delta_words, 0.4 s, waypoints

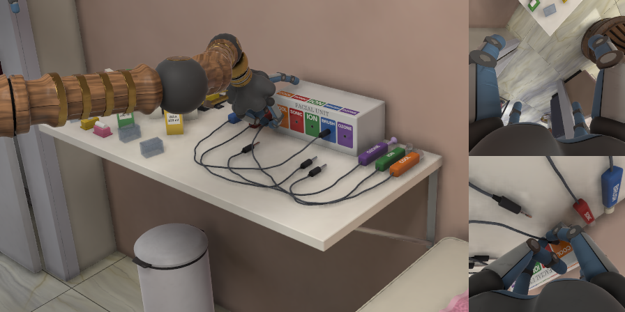R 28 851 1872, 34 87 37, 59 -50 63, 84, tips 0 35 122, 11 0 173, 0 139 161, -11 0 173. L -708 539 2121, 0 100 0, 72 0 -69, 195, tips 0 110 179, 110 0 179, 0 -110 179, -110 0 179. Base. Camera 1783, -3 45 89, 100 7 0

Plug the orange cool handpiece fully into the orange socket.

R right 5 up 2 away 6 open 1t500500500i487501491m500501499r512500491 L right 0 tipaway 0 B500500500
